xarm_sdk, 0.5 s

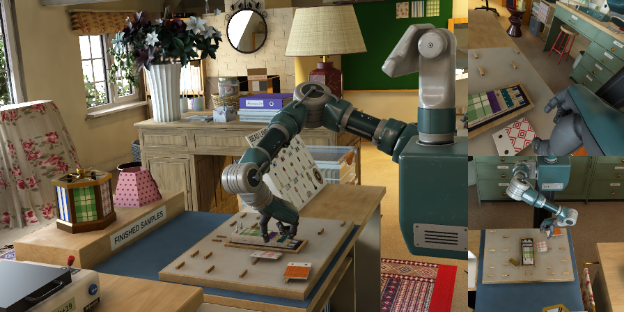R 426 -48 91, 20 -26 -95, -80 -60 -1, 30, tips 15 16 124, 15 78 125, 6 44 74, -10 40 66, -22 39 60. Camera -43 1227 597, 40 -89 -21, -91 -40 -6
arm.set_servo_cartesian([426.3, -48.1, 90.8, -179.7, -18.8, -53.3])
arm.set_gripper_position(263)
arm.move_thumb(15.0, 15.9, 124.0)
arm.move_index(15.1, 77.8, 125.3)
arm.move_middle(6.3, 43.6, 74.2)
arm.move_ring(-9.8, 40.3, 66.2)
arm.move_little(-21.7, 39.1, 60.0)

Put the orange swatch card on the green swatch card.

arm.set_servo_cartesian([361.4, 12.6, 71.2, -179.9, -14.5, -80.4])
arm.set_gripper_position(267)
arm.move_thumb(15.1, 16.1, 124.4)
arm.move_index(15.1, 77.2, 125.4)
arm.move_ring(-9.8, 40.3, 65.5)
arm.move_little(-21.0, 39.1, 59.9)
